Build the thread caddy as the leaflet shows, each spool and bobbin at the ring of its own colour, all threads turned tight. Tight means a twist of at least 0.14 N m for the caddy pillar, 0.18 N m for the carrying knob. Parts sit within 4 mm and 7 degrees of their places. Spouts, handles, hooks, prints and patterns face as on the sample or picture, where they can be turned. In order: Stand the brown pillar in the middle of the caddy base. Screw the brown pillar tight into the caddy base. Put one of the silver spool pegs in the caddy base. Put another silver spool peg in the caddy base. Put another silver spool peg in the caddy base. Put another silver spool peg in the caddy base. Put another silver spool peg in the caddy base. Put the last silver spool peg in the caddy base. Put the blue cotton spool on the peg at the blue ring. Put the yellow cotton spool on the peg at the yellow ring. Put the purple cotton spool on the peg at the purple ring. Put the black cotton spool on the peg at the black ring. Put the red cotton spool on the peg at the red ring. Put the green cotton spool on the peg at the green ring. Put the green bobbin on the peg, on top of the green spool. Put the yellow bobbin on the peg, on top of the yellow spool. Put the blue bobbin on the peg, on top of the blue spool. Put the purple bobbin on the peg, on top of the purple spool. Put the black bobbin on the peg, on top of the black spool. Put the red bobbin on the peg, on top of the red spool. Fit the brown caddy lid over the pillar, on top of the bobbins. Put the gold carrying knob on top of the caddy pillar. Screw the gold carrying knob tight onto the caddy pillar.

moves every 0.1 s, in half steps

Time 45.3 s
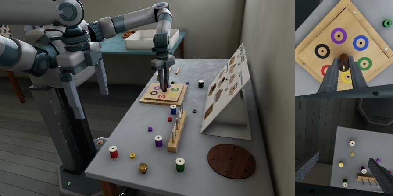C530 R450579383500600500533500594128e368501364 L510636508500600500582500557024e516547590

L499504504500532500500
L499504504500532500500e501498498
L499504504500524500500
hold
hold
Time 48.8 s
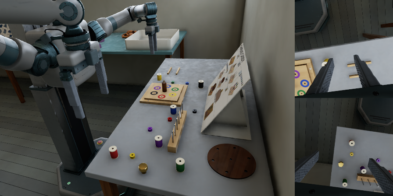C530 R450579383500600500533500594128e368501364 L500608584500600499533501594052e462554660

hold
hold
L498498499
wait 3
L498498499
L499498497
hold
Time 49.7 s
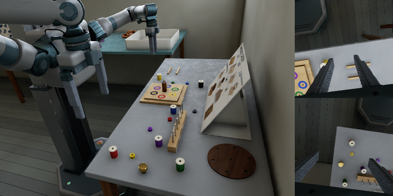C530 R450579383500600500533500594128e368501364 L500609585500600500533500594052e462554660

hold
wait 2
R496498499
R495498496500502500500
R492500493501504498500
R487500489501506498500
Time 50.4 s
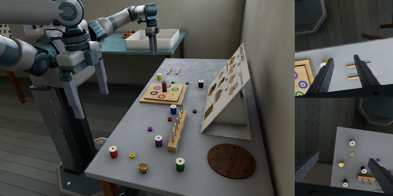C530 R450579383500600500534500594128e367501363 L500609585500600500533500594052e462554660

R482502485503508497500
R480502480503510497500
R477504477505514498500e467520490
R474506473506516496500e463522491
R470508472506518496500
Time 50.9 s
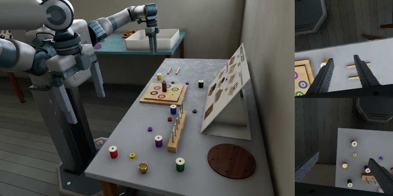C530 R446580379502600503541497591128e361505361 L500609584500600500533500594052e462554660

R468510471506518496500
R466514471508518496500
R465520473510520495500e451552482
R466526475511520493500e449558482
R468530478513522494500
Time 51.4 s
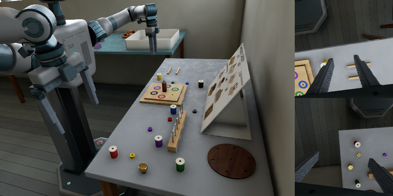C530 R440584373507599508552489585128e351515358 L500609584500600500533500594052e462554660

R468534482515520495500
R473540486516520497500
R477544494516518497500
R483548500518518498500
R490552509518516496500e480596480
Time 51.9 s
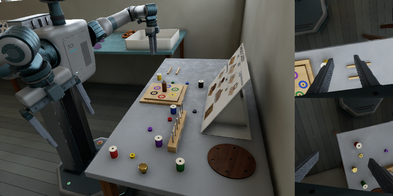C530 R435591371511598517562480576128e342532353 L500609584500600500533500594052e462554660

R498554516520514497500e490602479
R506556525520510497500e503606480
R516556533520508499500e514608479
R523554542520504499500e529608479
R533552550519502501500e541612481
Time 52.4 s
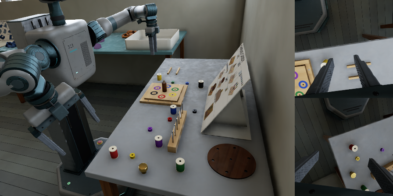C530 R437603375516594531568467566128e342552350 L500609584500600500533500594052e462554660

R540548559519498501500e556610482
R546544566516496502500e569602485
R552538572515494501500e581594489
R556530580512490502500e593582491 L497500501
R561524584510488502500e604570495
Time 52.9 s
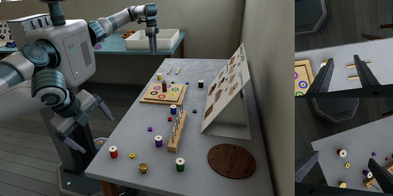C530 R446612388514590542566460563128e356572347 L500609584500600500533500594052e462554660

R562518588506486502500e613556499
R561512590504484501500e620546503
R561504590499482502500e621536506
R559498590497482501500e626526512
R555494588495480502500e627510514
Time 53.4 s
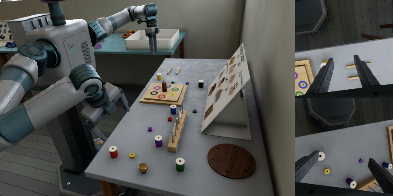C530 R459615406507589545560460570128e379581347 L500609584500600500533500594052e462554660

R551492587491480501500e627498519
R548488584489480502500e625484520
R543484580485482501500e623476525
R539482574483482500500e616466527
R535482568481484499500e610462531
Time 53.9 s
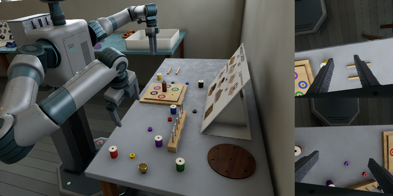C530 R469613421500592539551466579128e404579351 L500609584500600500533500594052e462554660

R531482562479484499500e603456533
R527482554479486499500e594450534
R524480551478486496500e584446533
R520480544478488496500e577446534
R518480538478488496500e572442537
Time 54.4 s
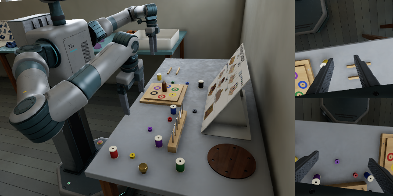C530 R476609434497597523541480589128e423569357 L500609585500600500533500594052e462554660

R516482531478490496500e565446537
R514484526480490497500e557448536
R511486523482492498500e548450532
R510486519482494496500e542456530
R507486515484496496500e534460525
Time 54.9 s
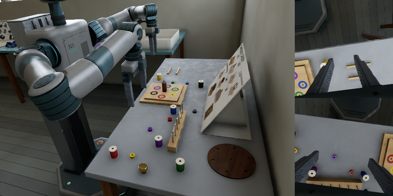C530 R479607439498600509535492593128e435558364 L500609585500600500533500594052e462554660

R507486511486496497500e531464526
R505490508488496498500e523468519
R504492506
R501494504494498498500
R499496502
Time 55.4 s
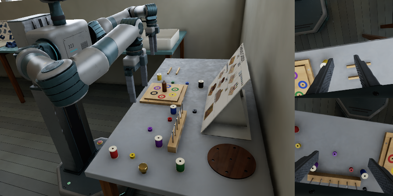C530 R481605442499600501533499594128e439552368 L500609585500600500533500594052e462554660

hold
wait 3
R496498499
R494498498
hold
hold
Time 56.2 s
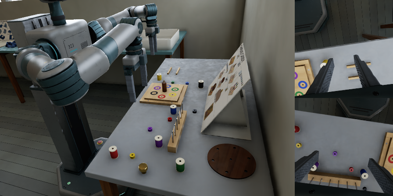C530 R480604442500600500533500595128e439551368 L500609585500600500533500594052e462554660

hold
R516502502498500499460
R539510504498500499460
R572520507498500499460
R600528511501500498460
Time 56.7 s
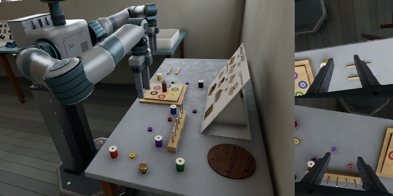C530 R487606442499600499533501594053e442552371 L500609585500600500533500594052e462554660

R619532513501500498460
R631534515501500498474
R635536515e565516568
R635538515
R623538513
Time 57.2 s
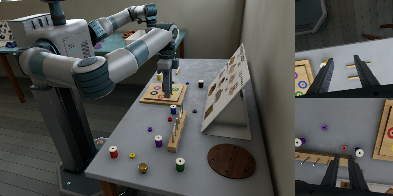C530 R514614445499600500533500594022e455556383 L500609585500600500533500594052e462554660

R605538510
R574540508
R544540503
R521530501
hold
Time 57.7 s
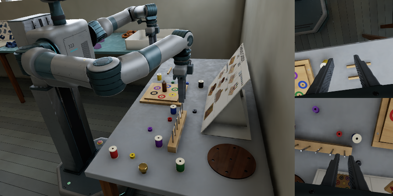C530 R526621447500600500533500594022e462560391 L500609585500600500533500594052e462554660

hold
hold
hold
R496516501
R495536502
R495556502
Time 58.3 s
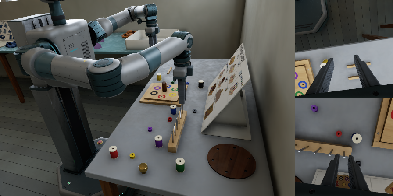C530 R526624447500600500533500595022e462562391 L500609585500600500533500594052e462554660

R497564501
R496558499
R498544499
R496526499
hold
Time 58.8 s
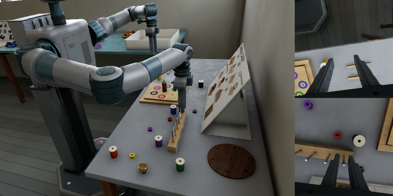C530 R526635447500600500533500594022e461568392 L500609585500600500533500594052e462554660

hold
R498498499500500500478
hold
hold
hold
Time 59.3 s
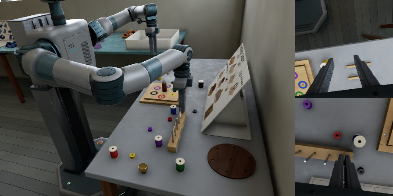C530 R526635447500600500533500595004e461568392 L500609585500600500533500594052e462554660

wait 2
R498478499
R498458499
R496430505
R491418514
R482426538
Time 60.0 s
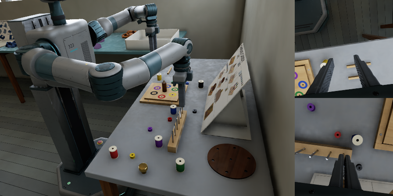C530 R526629447500600500533500594004e462564392 L500609585500600500533500594052e462554660

R473444563
R462464593500500500500
R456474614
R450480626
R448482632
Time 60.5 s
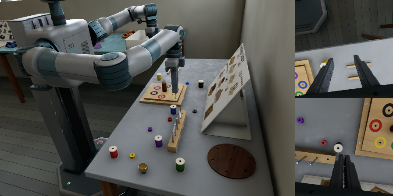C530 R520619466500600499533501594004e467559400 L500609585500600500533500594052e462554660

R448482632
R448480632
R450480633
R448480632
R448482632
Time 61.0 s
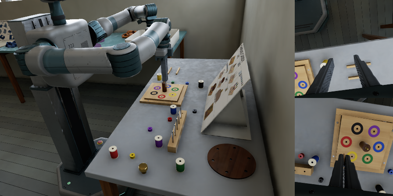C530 R511615490500600499533501594004e474557416 L500609585500600500533500594052e462554660

R448486630
R452502621
R457522606
R467552579
R478574554
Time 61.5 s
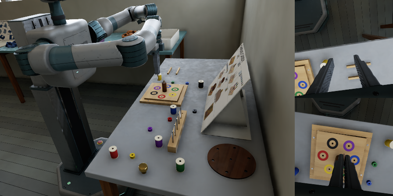C530 R501617516500600499533501594004e479557435 L500609585500600500533500594052e462554660

R488578528
R494564511
R495540502
hold
hold
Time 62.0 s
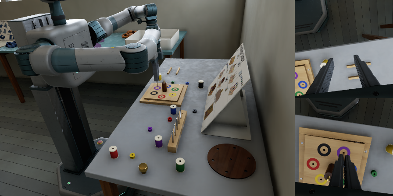C530 R500629520500600500533500594004e479564438 L500609585500600500533500594052e462554660

hold
hold
R499506497
R497512497
R497520497
R496524499
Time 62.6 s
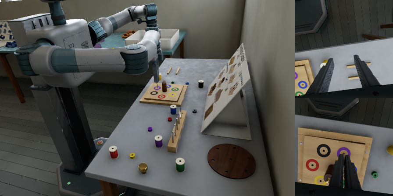C530 R500631520500600500533500594004e479565437 L500609585500600500533500594052e462554660

R498528499
R498530499
R499534497
R499536497
hold
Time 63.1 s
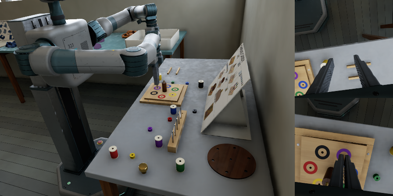C530 R500635520500600500533500594004e479568438 L500609585500600500533500594052e462554660

R498522499
hold
hold
R498510499
R498502499500500500514
R498500499
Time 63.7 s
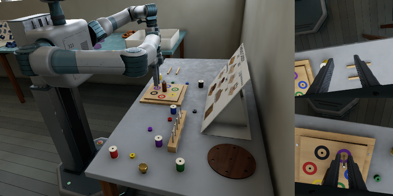C530 R500636520500600499533501594018e479568438 L500609585500600500533500594052e463554660

hold
hold
R494490498
R497476497
R499452497
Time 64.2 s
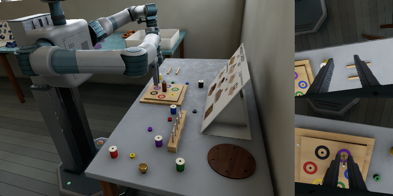C530 R500634520500600500533500594018e479568437 L500609585500600500533500594052e462554660

R499420497
R498398495
R502400482
R507418462
R517450430
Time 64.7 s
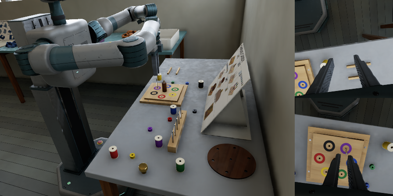C530 R501617517500600500533500594018e479557436 L500609585500600500533500594052e462554660

R527476397500500500504
R533494374
R536500360
R537502356
R538502354
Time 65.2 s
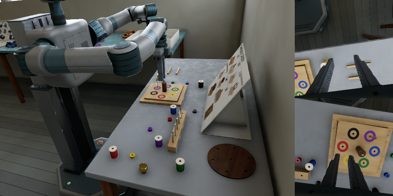C530 R508615491500600500533500594022e474556416 L500609585500600500533500594052e462554660

R538502354
R538502354
R538502354
R538502354
R538502354
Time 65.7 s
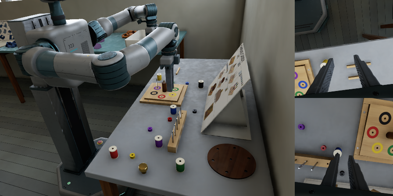C530 R516616462500600500533500595022e465558396 L500609585500600500533500594052e462554660

R537502356
R533504367
R528510387
R519520420
R511530451
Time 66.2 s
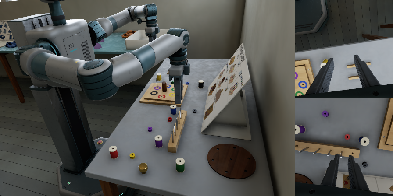C530 R522618439500600500533500594022e457559385 L500609585500600500533500594052e462554660

R504524478
R501514492
hold
hold
hold
R498518499
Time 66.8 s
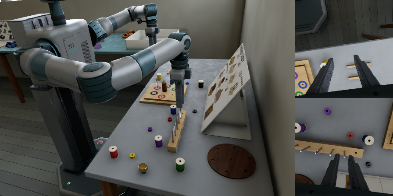C530 R523621437500600500533500594022e456561384 L500609585500600500533500594052e462554660

R499538502
R499560502
R499566502
R497560501
R498544499
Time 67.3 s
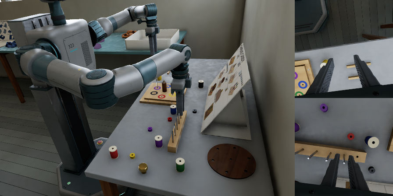C530 R523633438500600500533500594022e456567385 L500609585500600500533500594052e462554660

R498526499
R498512499
hold
R496500499500500500478
hold
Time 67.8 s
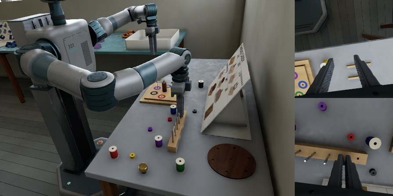C530 R523635438500600500533500594004e456569385 L500609585500600500533500594052e462554660

hold
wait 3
R498476499
R498454499
R497426508
R495416519
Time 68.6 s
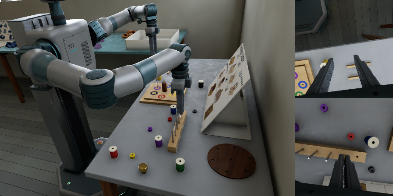C530 R523630438500600500533500594004e456566384 L500609585500600500533500594052e462554660

R492426550
R490446581
R486466614
R486476633
R483480645
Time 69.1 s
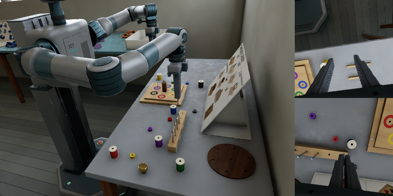C530 R522619454500600499533501594004e463560393 L500609585500600500533500594052e462554660

R482482649
R481482651
R482482649
R482482649
R482482649
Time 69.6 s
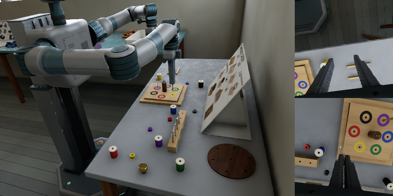C530 R519616484500600499533501594004e473557414 L500609585500600500533500594052e462554660

R482480649
R483484647
R483496641
R486516627
R488548598
